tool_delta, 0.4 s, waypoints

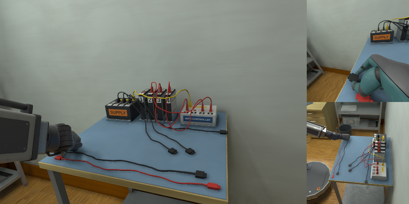R -405 368 629, -69 68 25, 34 0 94, 2, tips 14 31 122, 16 65 123, 7 33 70, -8 29 64, -17 31 57. Base. Camera 386, -3 31 95, 100 9 0

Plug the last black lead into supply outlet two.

R550528453501487500498t502513495i501490498m500500500r499500499l501500501 B500500500
